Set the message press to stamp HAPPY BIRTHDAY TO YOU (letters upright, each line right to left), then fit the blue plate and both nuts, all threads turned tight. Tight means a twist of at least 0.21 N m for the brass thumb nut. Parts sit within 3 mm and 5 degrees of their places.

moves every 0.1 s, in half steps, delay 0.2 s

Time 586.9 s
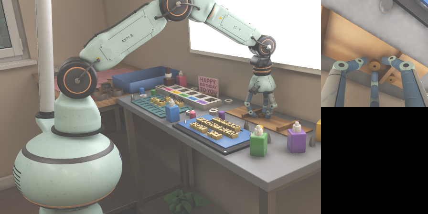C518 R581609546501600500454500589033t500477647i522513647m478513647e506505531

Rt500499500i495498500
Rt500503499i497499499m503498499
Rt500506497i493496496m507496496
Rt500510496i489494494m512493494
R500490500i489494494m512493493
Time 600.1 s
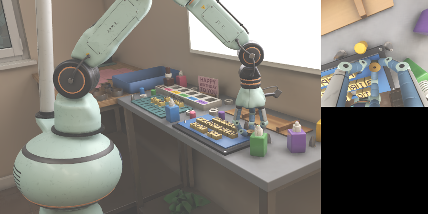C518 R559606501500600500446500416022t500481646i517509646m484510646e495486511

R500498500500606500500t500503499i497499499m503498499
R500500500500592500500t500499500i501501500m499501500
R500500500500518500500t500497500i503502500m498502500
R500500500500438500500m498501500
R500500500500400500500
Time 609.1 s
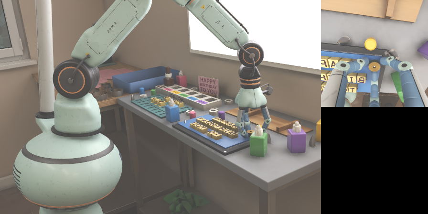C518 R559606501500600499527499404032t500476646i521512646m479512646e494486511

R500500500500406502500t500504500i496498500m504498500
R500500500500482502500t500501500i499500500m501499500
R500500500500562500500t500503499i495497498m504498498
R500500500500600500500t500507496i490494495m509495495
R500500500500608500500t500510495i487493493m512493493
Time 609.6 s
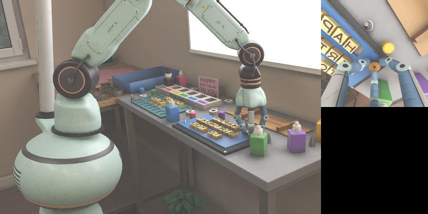C518 R559606501500600500559500420025t500480647i518510646m482510646e495486511

R500500500500608500500m511493494
R500498500500606498500
R500498500500606498500m510493495
R500498500500608500500
R500498500500608500500
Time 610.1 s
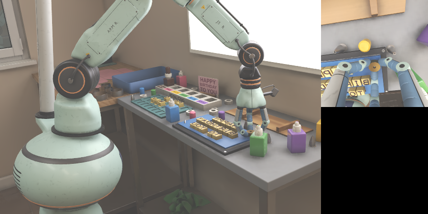C518 R559607501500600500464500407022t500481645i517509646m483510645e495486511

R500498500500608500500t500507498i491496496m508495497
R500498500500608500500t500502499i497498499m503498499
R500498500500594500500t500499500i501500500m499501500
R500500500500518500500t500498500i502501500m498501500
R500500500500438500500
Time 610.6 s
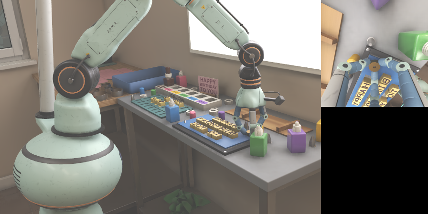C518 R559606501500600500403500477025t500480646i518509646m483511646e495486511

R500500500500400500500
R500500500500392500500
R500500500500394500500
R500500500500394500500t500499500i501501500
R500500500500392500500t500498500i502501500m499501500
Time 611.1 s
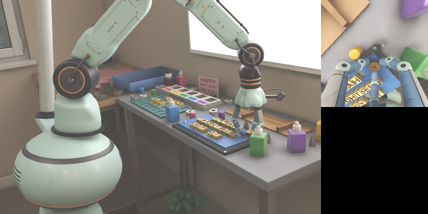C518 R559606501500600500449500414027t500478646i519510646m481511646e495486511

R500500500500392500500
R500500500500392500500i501501500m498501500
R500500500500394500500t500504501i497499501m503498501
R500500500500392500500t500504501m503498501
R500500500500400500500t500504500i496498500
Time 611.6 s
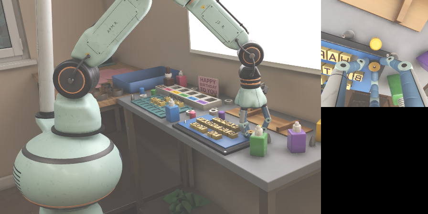C518 R559606501500600500546499411030t500477646i520511646m480512646e495486511

R500500500500436500500t500502499i497499499m502499499
Rt500506497i493496496m507496496
Rt500509495i489493493m512494493
Rt500510495i489492493m513494493
R500500500500508500500i490493494
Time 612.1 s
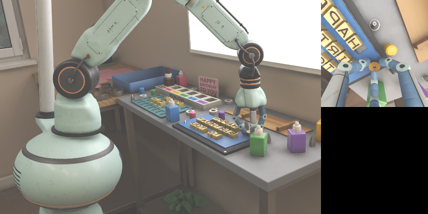C518 R559606501500600500582500443022t500481646i516510646m483509646e494486511

R500498500500544500500t500509496i490493495
R500498500500584500500m511494495
R500498500500604500500
R500498500500606500500
R500498500500606500500
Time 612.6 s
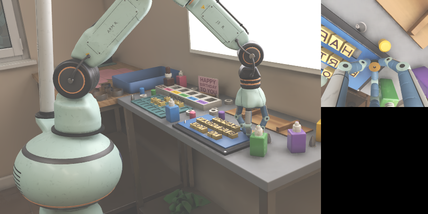C518 R559606501500600500542500409022t500481646i517509646m484510645e495486511

R500498500500606500500
R500498500500606500500
R500498500500608500500
R500498500500608500500
R500498500500608500500t500507497i491496496m508494496
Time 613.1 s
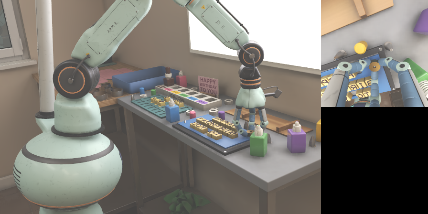C518 R559606501500600500446500416022t500481646i517509646m484510646e495486511

R500498500498606500500t500502499i497499499m503498499
R500498498498592500500t500499500i501500500m499501500
R500500500500516500500t500497500i503501500m498501500
R500500500500438500500i502501500
R500500500500400500500
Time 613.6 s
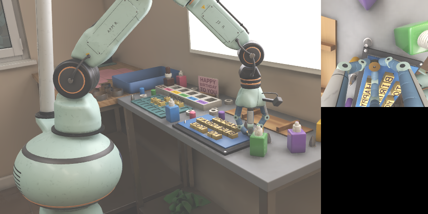C518 R559606501500600500404500473026t500479646i519510646m482511646e495486511

R500500500500394500500
R500500500500394500500
R500500500500392500500m499501500
R500500500500394500500
R500500500500394500500i500501500
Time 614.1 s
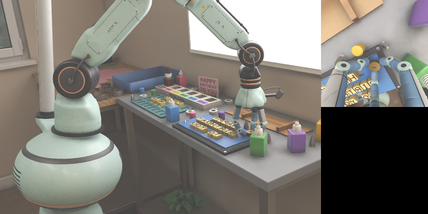C518 R559606501500600499469499405028t500478646i520510646m481511646e495486511

R500500500500394500500t500499500i501501500m499500500
R500500500500392502500t500503501i497499501m503498501
R500500500500392502500
R500500500500408500500t500504500i496498500m504497500
R500500500500484500500t500502498i497499498m503498498
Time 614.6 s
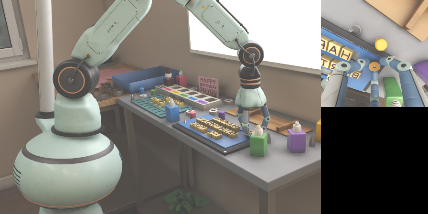C518 R559606501500600499564500423026t500479647i518510647m482511647e495486511

R500502500500562500500t500505497i493495496m508496496
R500500500500600500500t500509495i488492493m513494493
R500500500500606500500t500509496m512493494
R500500500500606500500i488494494m511493494
R500498500500608500500
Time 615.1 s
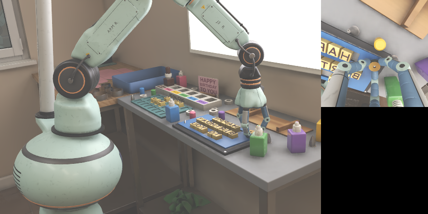C518 R559607501500600499523499403022t500481645i517509646m484510646e495486511

R500498500500608498500i488495494
R500498500500608498500
R500498500500608500500
R500498500500606500500t500506498i491496496m508494496
R500498500500606500500t500502499i497499499m503498499
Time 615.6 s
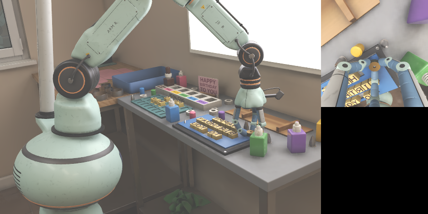C518 R559607501500600500430500429022t500481645i517509646m484510646e495486511

R500498500500594500500t500499500i501500500m499501500
R500500500500518500500t500498500i502501500m498501500
R500500500500438500500
R500500500500400500500
R500500500500392500500
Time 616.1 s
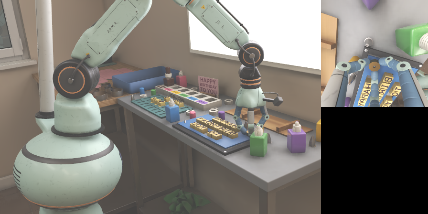C518 R559606501500600500409500458027t500478646i519510646m482511646e495486511

R500500500500394500500
R500500500500394500500i501501500m499501500
R500500500500392500500t500499500m498501500
R500500500500392500500
R500500500500394500500t500498500i501501500
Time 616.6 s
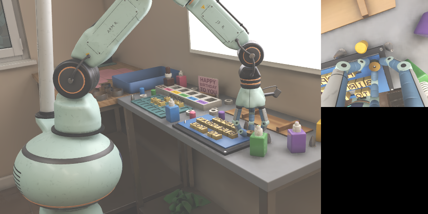C518 R559606501500600500488500401029t500478646i520510646m481512646e495486511

R500500500500392500500t500503501i497499501m503498501
R500500500500394500500t500503501
R500500500500408500500t500504500i496499500m504498500
R500500500500482500500t500501499m503499498
R500500500500562500500t500505497i493495496m507496496
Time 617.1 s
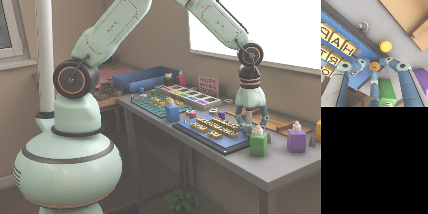C518 R559606501501600499574499433025t500480647i518511647m482510647e494485511

R502500500500600500500t500509496i488493494m512493494
R500500500500608500500t500509496i487493493m512492494
R500500500500608500500i488494494
R500500500500608500500
R500498500500606500500
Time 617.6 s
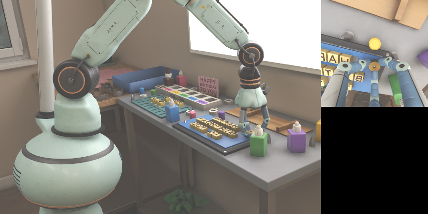C518 R559606501500600499503499400022t500481646i517509646m484510646e495486511

R500498500500606500500i488495494
R500500500500608500500
R500500500500608498500t500506498i491496496m508494496
R500498500500606498500t500502499i497498499m503498499
R500498500500592500500t500499500i501500500m499501500
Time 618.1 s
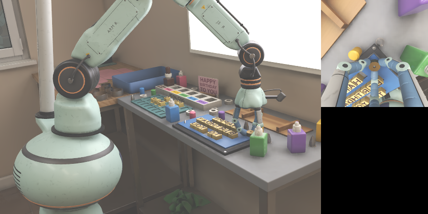C518 R559607501500600500417500444022t500481646i517509646m483509646e495486511

R500500500500518500500t500497500i502501500m498502500
R500500500500438500500
R500500500500400500500i501501500
R500500500500394500500t500501500
R500500500500394500500t500501500
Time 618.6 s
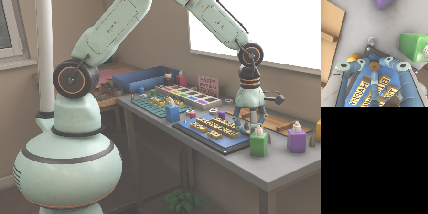C518 R559606501500600500420500440028t500477646i519510646m481511646e494485511

R500500500500394500500t500499500i501501500m498500500
R500500500500392500500i502501500m498501500
R500500500500392500500
R500500500500394500500i501501500
R500500500500392500500t500503501i496498501m503498501
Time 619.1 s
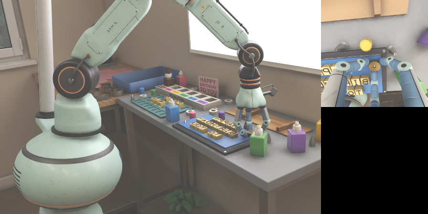C518 R559606501500600500508500400031t500477646i521511646m480512646e494485511

R500500500500392500500
R500500500500400500500t500504500i496498500m504498500
R500500500500438500500t500502499i497498498m503498498
Rt500505497i493495496m507496496
Rt500509496i488492493m512494494
